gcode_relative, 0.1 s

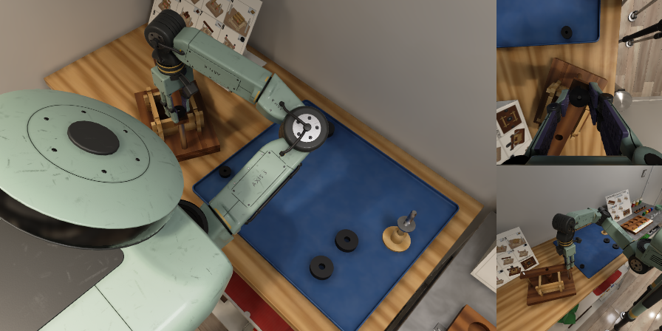R 486 313 196, 0 0 -100, -100 6 0, 32. Base. Camera 54 -348 1046, 42 39 -82, 70 -71 2

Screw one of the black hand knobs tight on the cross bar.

G91 G1 X0.0 Y0.0 Z0.0 A0.0 B0.0 C-1.9 S20.9
